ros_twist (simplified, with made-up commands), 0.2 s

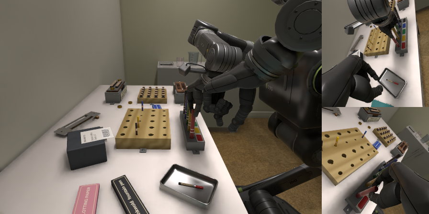R 410 60 142, 0 0 -100, 31 -95 0, 3, tips 14 34 124, 16 59 125, 6 45 63, -10 42 56, -22 42 51. L 386 299 223, 0 0 -100, -58 81 0, 5, tips 16 -32 124, 16 -62 125, 7 -43 75, -10 -40 66, -22 -39 60. Base. Camera 522 641 402, 1 -92 -39, -100 -1 1

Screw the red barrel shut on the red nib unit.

right_twist: {linear: {x: -0.002, y: -0.003, z: -0.001}, angular: {x: 0.02, y: -0.01, z: -0.03}}
right_gripper: {position: 0.004}
right_thumb: {thumb_x: -0.008, thumb_y: -0.028, thumb_z: 0.005}
right_index: {index_x: -0.003, index_y: 0.027, index_z: 0.006}
right_middle: {middle_x: 0.000, middle_y: 0.000, middle_z: 0.000}
right_ring: {ring_x: 0.000, ring_y: 0.000, ring_z: 0.000}
right_little: {little_x: 0.000, little_y: 0.000, little_z: 0.000}
left_twist: {linear: {x: -0.001, y: 0.002, z: 0.000}, angular: {x: 0.00, y: 0.00, z: 0.00}}
left_gripper: {position: 0.006}
left_thumb: {thumb_x: 0.000, thumb_y: 0.000, thumb_z: 0.000}
left_index: {index_x: 0.000, index_y: 0.000, index_z: 0.000}
left_middle: {middle_x: 0.000, middle_y: 0.000, middle_z: 0.000}
left_ring: {ring_x: 0.000, ring_y: 0.000, ring_z: 0.000}
left_little: {little_x: 0.000, little_y: 0.000, little_z: 0.000}
cmd_vel: {linear: {x: 0.000, y: 0.000}, angular: {z: 0.00}}
